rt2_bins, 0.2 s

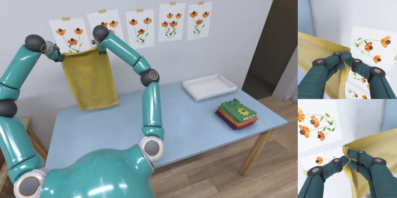R 664 -120 541, 85 7 -52, -52 5 -85, 0, tips 0 -6 141, 12 8 144, -12 7 144. L 664 112 538, 85 -9 -52, 53 4 85, 0, tips 0 4 143, 12 0 142, -12 -10 146. Base. Camera -313 -127 843, 77 -21 -60, -30 -95 -6

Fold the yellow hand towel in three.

0 128 128 128 128 128 128 255 128 128 128 128 128 128 128 128 128 128 128 128 128 128 128 255 128 128 128 128 128 128 128 128 128 128 128 128
